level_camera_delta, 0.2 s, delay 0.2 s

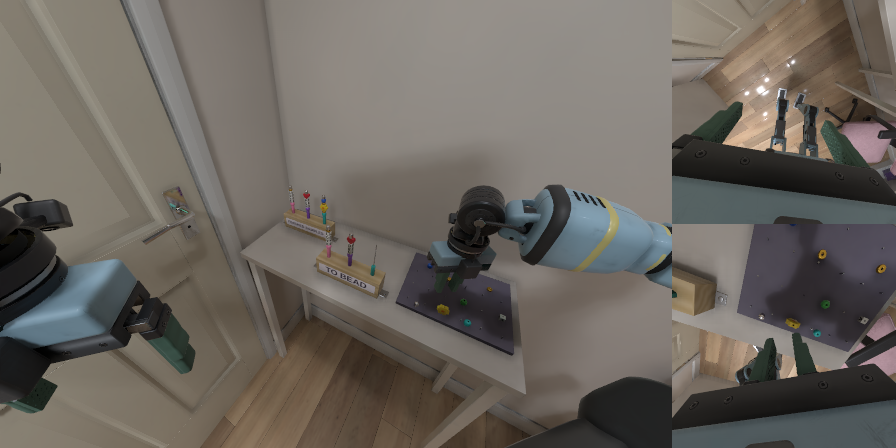R 254 423 331, 0 100 0, 100 0 7, 24. L -211 241 85, 0 100 0, 97 0 26, 110. Base. Camera 1338, 0 60 80, 100 0 0

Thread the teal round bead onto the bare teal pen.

R558543468500451500500 L500500500
